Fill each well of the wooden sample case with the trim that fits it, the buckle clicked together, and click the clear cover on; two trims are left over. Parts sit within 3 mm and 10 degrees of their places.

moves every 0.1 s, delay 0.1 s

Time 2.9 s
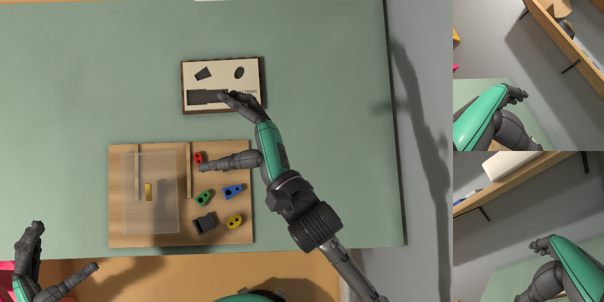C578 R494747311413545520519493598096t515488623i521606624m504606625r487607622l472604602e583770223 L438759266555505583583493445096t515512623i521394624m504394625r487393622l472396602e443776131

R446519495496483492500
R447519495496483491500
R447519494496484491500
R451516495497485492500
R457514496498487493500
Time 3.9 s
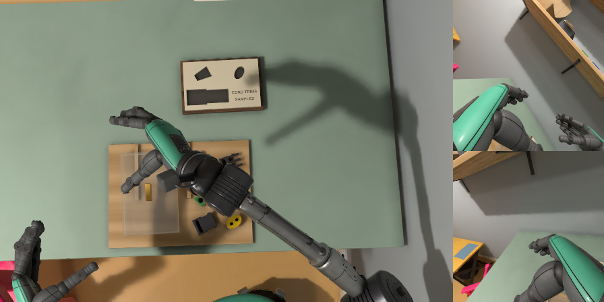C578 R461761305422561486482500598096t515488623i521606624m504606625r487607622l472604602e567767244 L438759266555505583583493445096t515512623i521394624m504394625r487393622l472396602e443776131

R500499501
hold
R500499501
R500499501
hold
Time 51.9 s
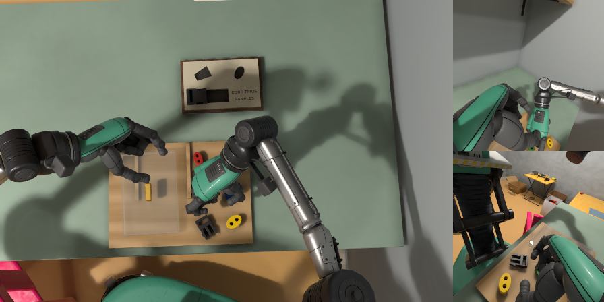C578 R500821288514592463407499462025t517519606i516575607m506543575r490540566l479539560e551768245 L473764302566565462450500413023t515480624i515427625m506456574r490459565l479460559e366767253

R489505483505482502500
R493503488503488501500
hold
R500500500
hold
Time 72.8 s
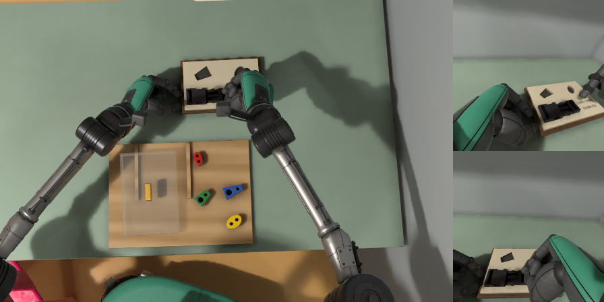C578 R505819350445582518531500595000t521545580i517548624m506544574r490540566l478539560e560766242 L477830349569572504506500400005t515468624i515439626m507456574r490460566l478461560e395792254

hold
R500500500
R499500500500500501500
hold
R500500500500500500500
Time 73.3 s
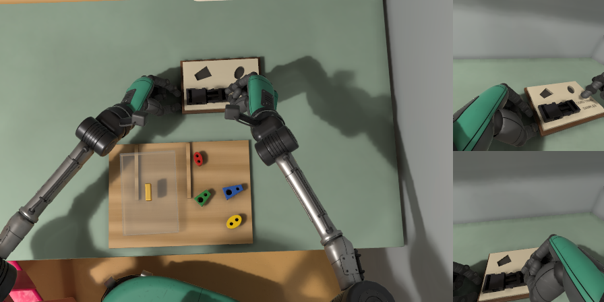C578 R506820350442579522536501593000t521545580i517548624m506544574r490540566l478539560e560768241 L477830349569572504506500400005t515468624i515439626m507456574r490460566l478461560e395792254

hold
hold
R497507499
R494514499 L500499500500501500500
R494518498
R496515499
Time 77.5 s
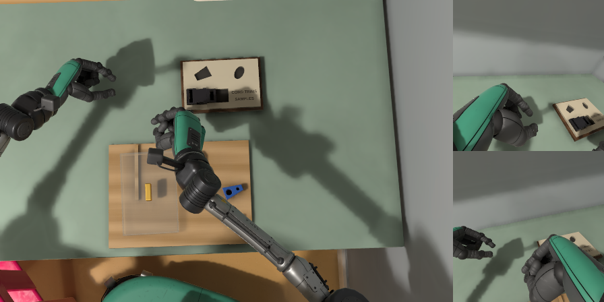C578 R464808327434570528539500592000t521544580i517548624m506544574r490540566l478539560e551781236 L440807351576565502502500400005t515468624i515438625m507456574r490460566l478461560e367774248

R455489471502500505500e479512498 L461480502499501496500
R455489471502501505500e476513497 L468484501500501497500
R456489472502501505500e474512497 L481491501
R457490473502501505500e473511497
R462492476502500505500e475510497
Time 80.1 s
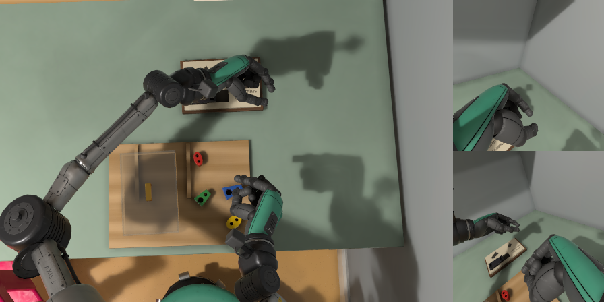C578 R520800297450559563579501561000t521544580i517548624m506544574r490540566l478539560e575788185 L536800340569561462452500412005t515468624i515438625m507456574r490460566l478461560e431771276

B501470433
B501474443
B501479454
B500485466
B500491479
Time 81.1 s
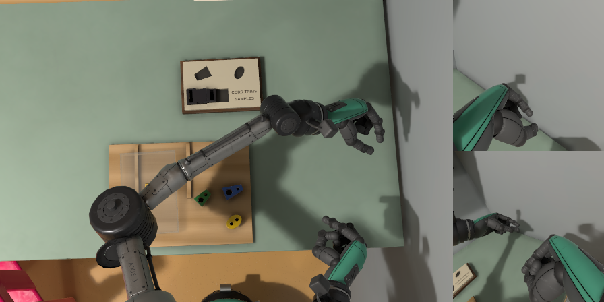C578 R552800281464559572590501544000t521544580i517548624m506544574r490540566l478539560e583788160 L576800320561561449436500423005t515468624i515438625m507456574r490460566l478461560e461771278

hold
hold
hold
hold
Lt500507502i499491502
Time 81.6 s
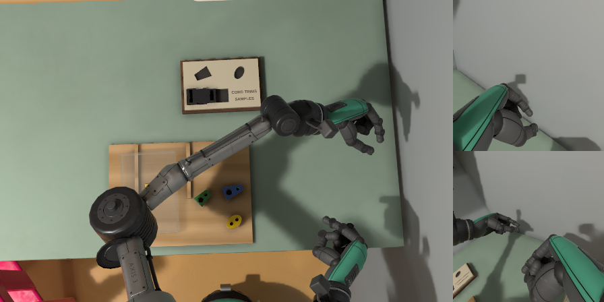C578 R552800281464559572590501544000t521544580i517548624m506544574r490540566l478539560e583788160 L576800320561561449436500423005t515468624i515438625m507456574r490460566l478461560e461771278

Lt500521503i499476503
Lt500535500i499464499
Lt501536497i501468496
Li501481496
hold
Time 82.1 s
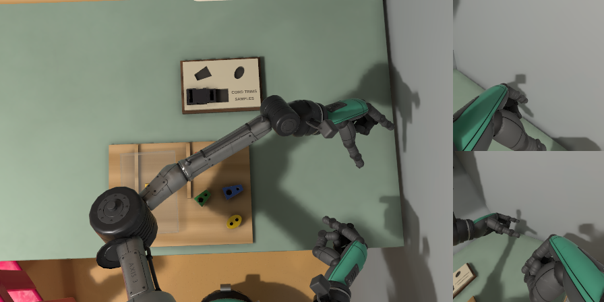C578 R552800281464559572590501544000t521544580i517548624m506544574r490540566l478539560e583788160 L576800320561561449436500423066t515509624i515398625m507456574r490460566l478461560e461771278

Lt500504499
hold
hold
L484504495502500502500t500496501i500504501
L467508490504501505500t500490502i500509501
L455511485506502506500t500487501i500511500
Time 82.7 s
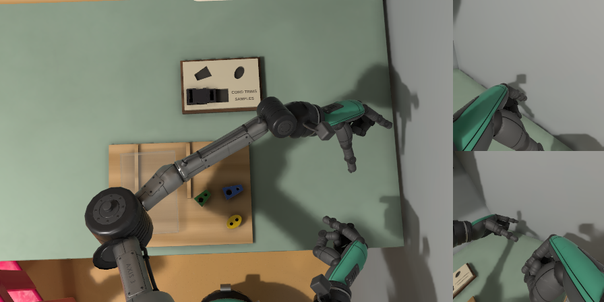C578 R552800281464559572590501544000t521544580i517548624m506544574r490540566l478539560e583788160 L570802318559565451436500423064t515509624i515404627m507456574r490460566l478461560e455768277

L453511483506502506500t500488501
L452513482506502507500i500503497
L452513483506502507500t500496497i500506490
L451513484506502508500t500493491i501511482
L450513484506502508500t500489483i501510485
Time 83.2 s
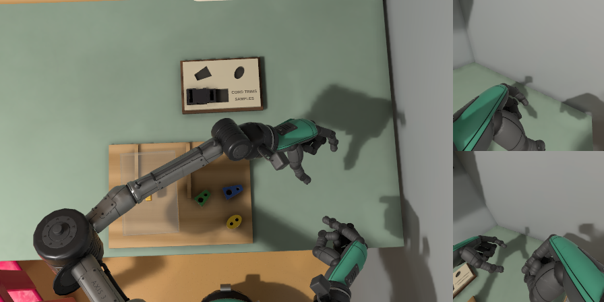C578 R552800281464559572590501544000t521544580i517548624m506544574r490540566l478539560e584788160 L546808310550576458434501425040t516493622i516419616m507456574r490460566l478461560e437766264

L450513484506502507500t500491485i500503493
L450513484506502507500t500497492i500502498
L450513484506502507500t499500500i500501499e479506457
L450513483506502508500t500493500i501507497m500500498r500500498l501500498e484510453
L451514483506502508500t500498499i500502499m500501500r500500499l501500500e490516449
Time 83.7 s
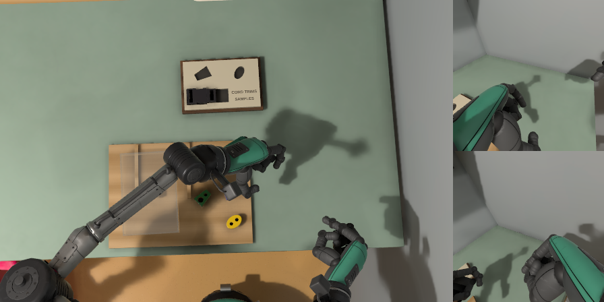C578 R552800281464559572590501544000t521544580i517548624m506544574r490540566l478539560e584789160 L521815302539586466432501426028t515484609i516425607m507456574r490460566l479461559e426769242

L451513483506502507500t501494498i501506499m500500498r500500498l500500499e496517448
L451514484506502507500t500502498i499496501m500500501r500500501l500500501e499515449
L452513484506502507500t500502499e503514451
L457512486505502507500i499496501e506512458
L465510488504502506500e509512466
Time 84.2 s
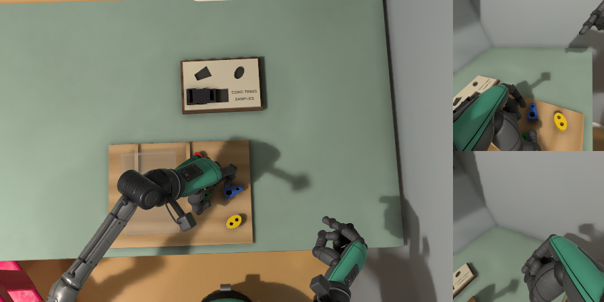C578 R552800281464559572590501544000t521544580i517548624m506544574r490540566l478539560e583789160 L497822295527593475430501428027t516482607i516424607m507456574r490460566l479461560e426777217

L480506493e507508480
L492503497
hold
hold
hold
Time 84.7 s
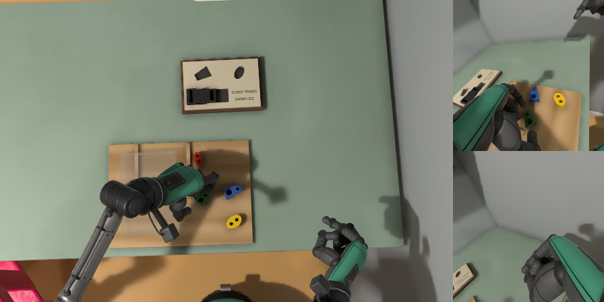C578 R552800281464559572590501544000t521544580i517548624m506544574r490540566l478539560e583788160 L492824293524594476429500429028t516483607i516424607m507456574r490460566l479461560e428778212

L503508503500499500500
L506515506500498500500
L505518506
L502516503
L500510501
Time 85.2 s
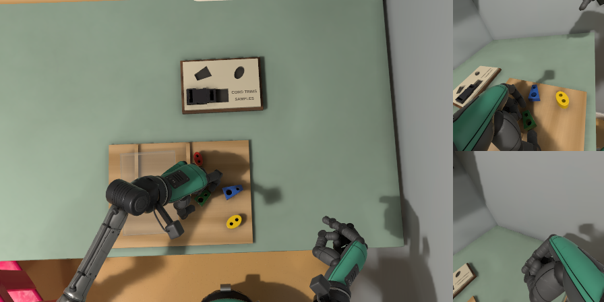C578 R552800281464559572590501544000t521544580i517548624m506544574r490540566l478539560e583788160 L493830295525594476431500428028t516483607i516424607m507456574r490460566l479461560e429781214

hold
hold
hold
Lt501495499i501505500
hold
Lt501495500i501505500
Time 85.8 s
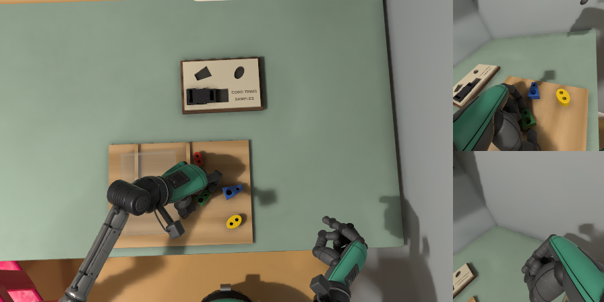C578 R552800281464559572590501544000t521544580i517548624m506544574r490540566l478539560e583788160 L493831295525594476431500428022t517479606i517428607m507456574r490460566l479461560e429781214

Li500505500
Li500505500
Lt500499500i500505500
Lt500497500i500505501
Lt500500499i500501500
Lt500497499i501502499m500500499r500500499l500500499
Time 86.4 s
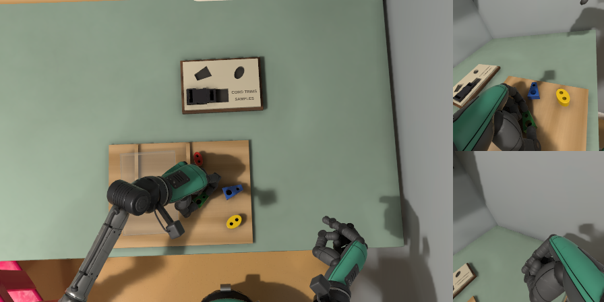C578 R552800281464559572590501544000t521544580i517548624m506544574r490540566l478539560e583788160 L493831295525594476431500428017t517477606i517434608m507456574r490460566l479461560e429781214

Lt500496498i501504497m500500497r500500497l500500497
Lt500494499i501506498
Li501507497m500500497r500500497l501500497
Lm500500497r500500497
Lt500494498i501508497m500500497r500500497l501499498
Li501509496m500500497r500500497l500499498
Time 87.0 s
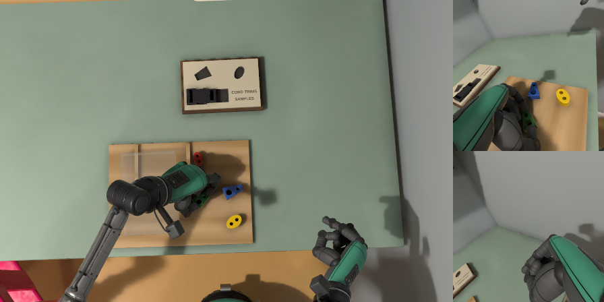C578 R552800281464559572590501544000t521544580i517548624m506544574r490540566l478539560e583788160 L493831295525594476431500428016t517475607i518433608m507456569r490460561l479461556e429781214

Lt500493497m500500497r500500497l500500498
L500496500m500500497l500500498
L501489500m500500497r500499498l500499498
L501481501500497500500t500494498m500500497
L500477504500493500500t500496498i501506498m500499498r500499498l500499499
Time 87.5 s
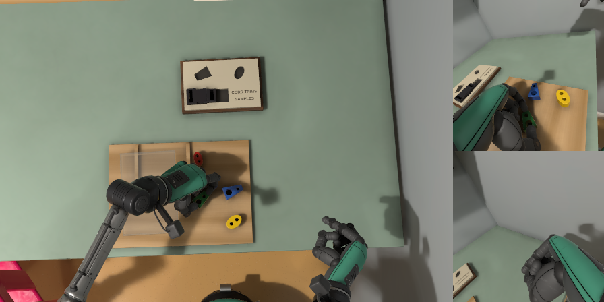C578 R552800281464559572590501544000t521544580i517548624m506544574r490540566l478539560e583788160 L493829295524594476431500428016t517475607i517433608m507456565r490460558l479460552e429781214

L499480507500488500500t500497498i501505498r499499499
L499488511500484500500m500500501
L499494513500481500500r500499501l500500501
L500497515501480500500
L500498515501480500500
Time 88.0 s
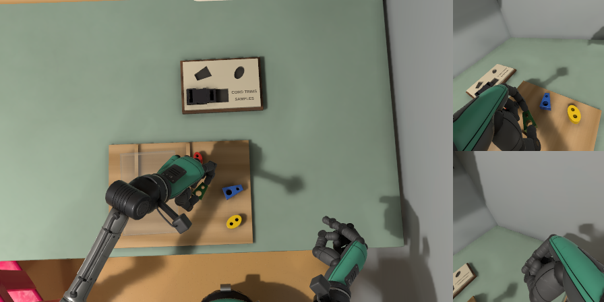C578 R552800281464559572590501544000t521544580i517548624m506544574r490540566l478539560e583788160 L493821300530594483451500413016t517475607i517433608m507456564r490458557l478459552e430782212

L500498514500480500500
L499498514500480500500
L499499514500480500500e509510500
L500500514501480500500i501506498m500500501e504505503
L500500515501481500500i501505498e505506506
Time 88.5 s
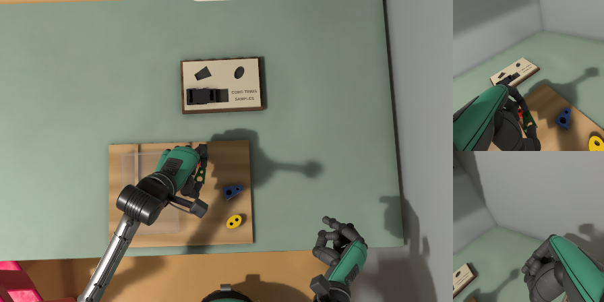C578 R552800281464559572590501544000t521544580i517548624m506544574r490540566l478539560e583789160 L493821308534594494484500401016t517475607i517433608m507456564r490458558l478459552e434786211

L500499515501481501500e511511506
L500499515500480501500e517516506
L501500514500480500500
L500500514500480500500t500496498i501507497m500500499e525520506
L500500514500480501500t499497499i500506498r499500499l500500499e529521507
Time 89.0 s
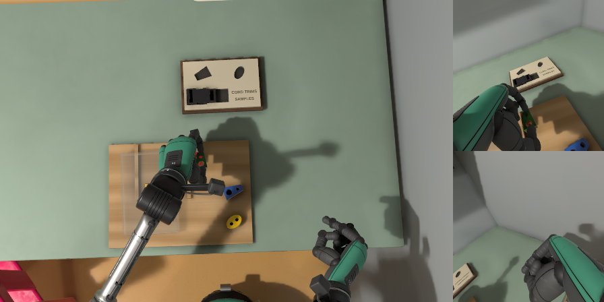C578 R552800281464559572590501544000t521544580i517548624m506544574r490540566l478539560e583788160 L493821316534594506518500402016t517475607i518433608m507456565r490458558l478459552e443794214

L500499515500480501500
L501500514500480500500t499496498i501506497
L500500514500480500500t500497498i501505498m500499499r500499499
L500500515500480501500t500496498i501506498
L500500515500480501500t500497498
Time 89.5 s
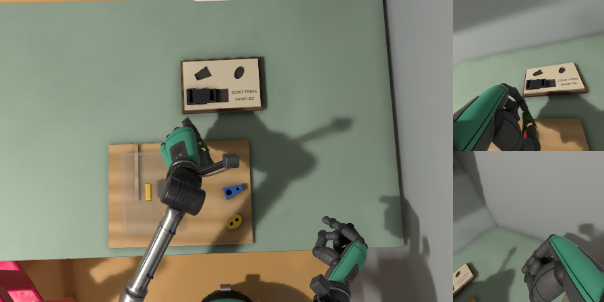C578 R552800281464559572590501544000t521544580i517548624m506544574r490540566l478539560e583788160 L492821324530594517551499414016t517475607i517433608m507455564r490457557l478459552e456802221

L501500515501481501500t500496498i501506497
L501500515501480501500t500497498
L501499515500480500500i501505498
L501499515500480500500m500501501r500500501l501500501e522504523
L501500515500480500500t499497498e521502523
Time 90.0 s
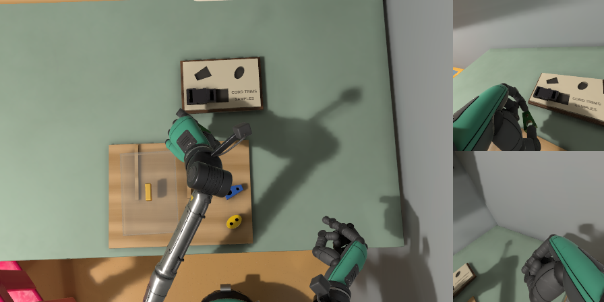C578 R552800281464559572590501544000t521544580i517548624m506544574r490540566l478539560e583788160 L492821332522594526577499437016t517475607i517433608m507455563r490457556l478459551e468805230

L501500515500480501500r500501501
L501499515500480501500
L500499515500480501500
L501499515500480500500
L501500515500481500500
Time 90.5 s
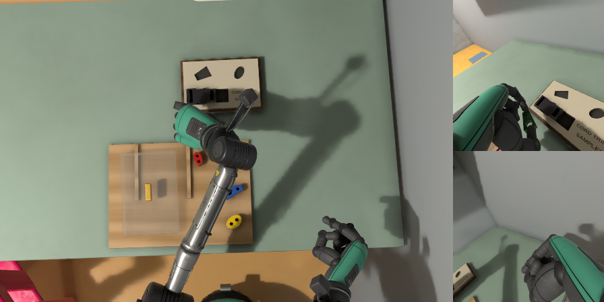C578 R552800281464559572590501544000t521544580i517548624m506544574r490540566l478539560e583788160 L492821340511594532594500467016t517475607i518433608m507456564r490458558l478459552e480804242

L501500515500481500500
L500500516500480500500
L501500516501480500500
L501500515501480501500
L501500515500480501500
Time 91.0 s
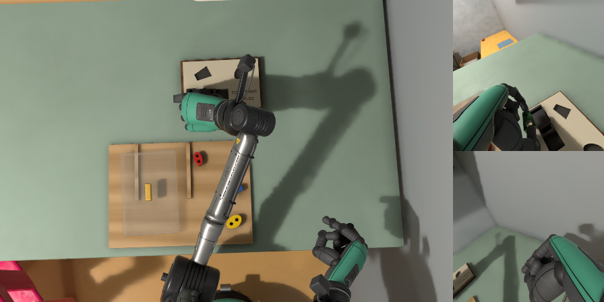C578 R552800281464559572590501544000t521544580i517548624m506544574r490540566l478539560e583788160 L492821348500594534600500501016t517475607i518433608m507456564r490458558l478459552e492799255

L500501516500480500500
L500501516500480500500m500500501
L500502516500480500500t500496498i501506497m500499500
L501503516500482500500t500495498i501507497m500499499r500499499l500500499
L501507516501485500500t500494497i501508496
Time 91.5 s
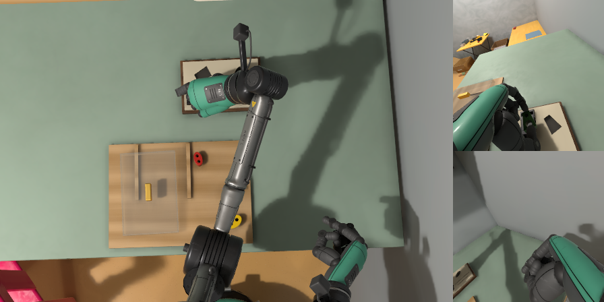C578 R552800281464559572590501544000t521544580i517548624m506544574r490540566l478539560e583788160 L492822356488594532593500536016t517475607i518433608m507455565r490458558l478459552e502786269

L500507513501489500500i501509496m500500499r500499498
Lt500493497m500500499
hold
Lt500495498i501507497
Lt500497498i501505498
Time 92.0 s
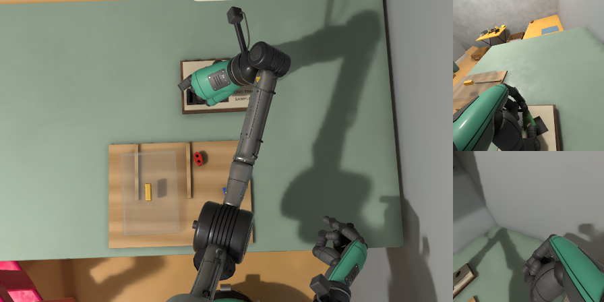C578 R552800281464559572590501544000t521544580i517548624m506544574r490540566l478539560e583788160 L491824360483594530588500547016t517475607i517433608m507455563r490457556l478459551e504780274

Lm500500501r500500501
Ll501500501
L500502503m500501502r500501501
L500505509
L500507512
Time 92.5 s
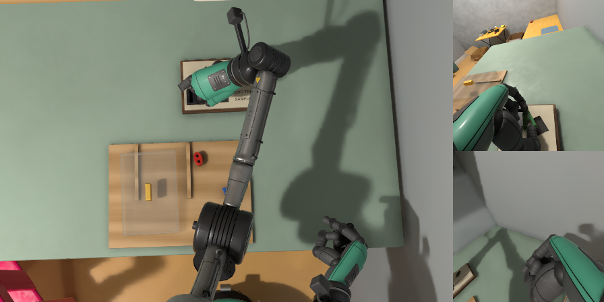C578 R552800281464559572590501544000t521544580i517548624m506544574r490540566l478539560e583788160 L492824360484594530588500547016t517475607i517433608m507455564r490457557l479459552e504779275

L499508510
L499507505t499496498i501506497m500500499
L499505502t499497498i501506498r500499499
L500504500i501505498
L500504499r499500500
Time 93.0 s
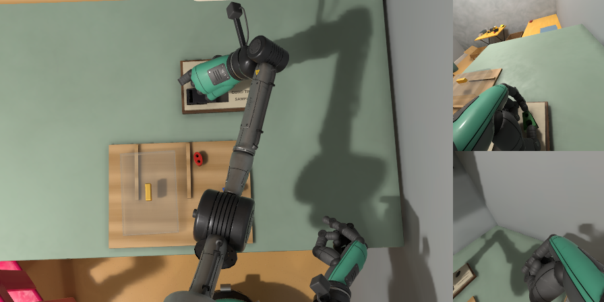C578 R552800281464559572590501544000t521544580i517548624m506544574r490540566l478539560e583788160 L491828364483594530588500547016t517475607i517433608m507456564r490457557l479459552e504773279

L499504499m500500501r500501501
L499504499
L499503499
L500502499
hold
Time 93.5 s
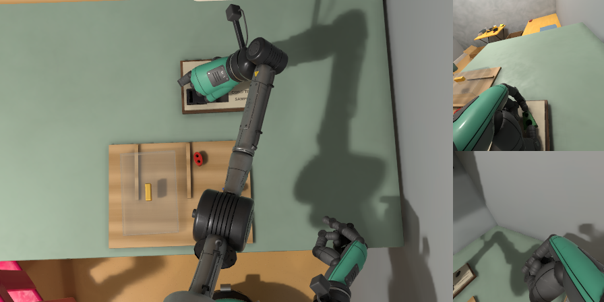C578 R552800281464559572590501544000t521544580i517548624m506544574r490540566l478539560e583788160 L491830364484594531588500547016t517475607i518433608m507456565r490458558l479459552e504773279

L500502500i500506497
Lt499496498i501507497m500500499r500499499
Lt499495498i501508497l500500499
Lt499494498m500499498r499499498
Lt500495498i501507497r500500499
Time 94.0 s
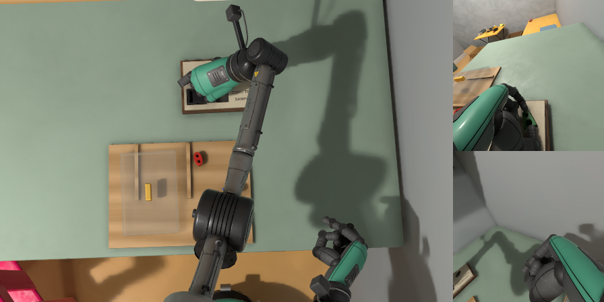C578 R552800281464559572590501544000t521544580i517548624m506544574r490540566l478539560e583788160 L491830364484594531588500547016t517475607i517433608m507455563r490457556l478459551e504773279

Lt500498499i500502499m500500501r500500501
Lt500501500i500499500l500500501
Lt500502500
Lt500503500i500498500
Lt500503500i500497500
Lt499505500i499493500m500501501r500501501l501500501
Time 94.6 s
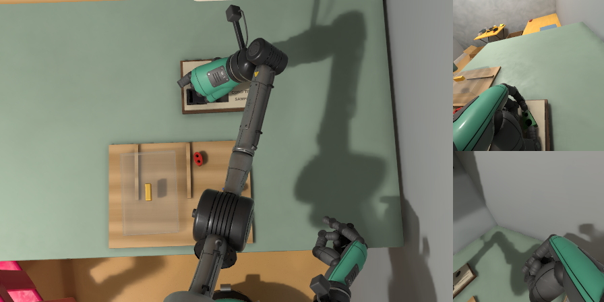C578 R552800281464559572590501544000t521544580i517548624m506544574r490540566l478539560e583788160 L491831364484594530588500547020t517478607i517430607m507455565r490457558l478459552e504773279

Lt499503500m500501505r500502503l501502503
Li499497500m500501507r500501503l500501503
Lm500500506
Lm500500504r500500502l500500502
Lr500500502
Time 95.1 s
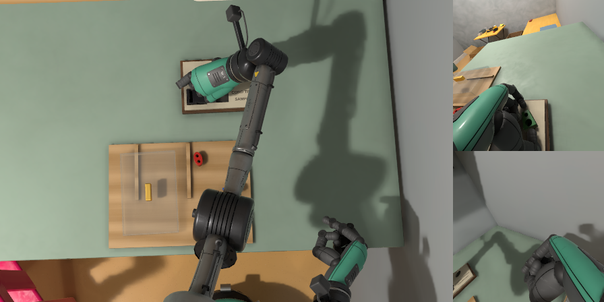C578 R552800281464559572590501544000t521544580i517548624m506544574r490540566l478539560e583788160 L491831364484594530588500547025t516481607i516425608m507457573r490459562l478460556e504773279

L500498500m500500502r500500502l500500502
L500490500r500500502
L500481499500501500500r500500502l500500502
L500477499500505500500
L500479498500511500500r500501501l501500501
L499485494500516500500r500501501
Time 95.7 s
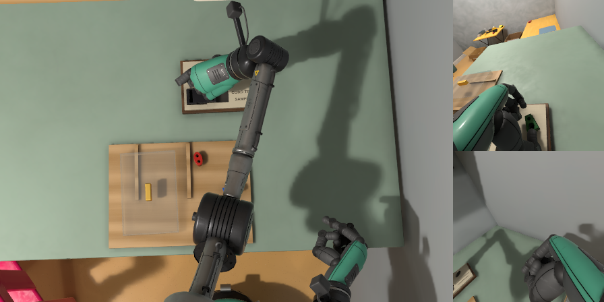C578 R552800281464559572590501544000t521544580i517548624m506544574r490540566l478539560e583788160 L491823364485594531590500543025t516481607i516425608m507457574r490459565l478460559e503778276

L499492491501519501500r500501501l501501501
L498496489501520501500
L498497490501520500500e478527475
L498498489501520500500
L498499489501520500500
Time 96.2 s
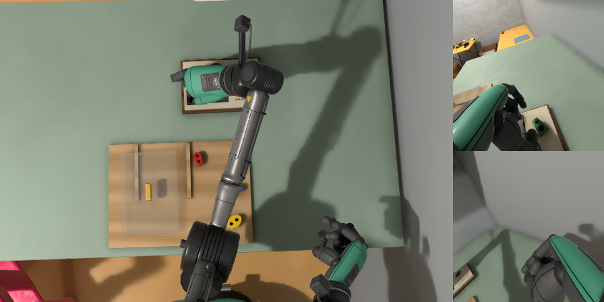C578 R552800281464559572590501544000t521544580i517548624m506544574r490540566l478539560e583788160 L491820359496593536599500511025t516481607i516425608m507457574r490460566l479461560e494793263

L498499489501520500500
L498498490501520500500
L498499489501520500500
L497499489501520500500
L497500489501520500500
